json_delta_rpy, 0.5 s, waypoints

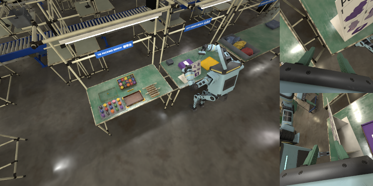R 475 87 1137, -44 66 -61, 86 10 -50, 50. L 349 499 1069, 22 0 -98, -68 -71 -16, 70. Base. Camera -490 1630 2548, 48 -19 -85, -43 -90 -4

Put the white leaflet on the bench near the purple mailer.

{"done": true}
